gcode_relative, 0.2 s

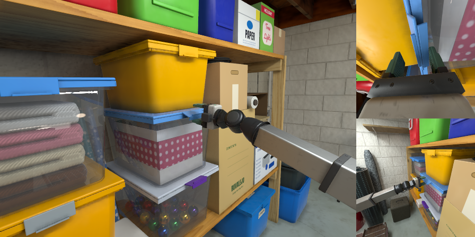R 960 -107 635, 99 3 10, 10 1 -99, 58. Camera 427 523 749, 71 -69 -16, -70 -71 -4

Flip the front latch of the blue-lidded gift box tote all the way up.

G91 G1 X-7.4 Y0.7 Z10.6 A0.0 B0.0 C0.0 S57.3
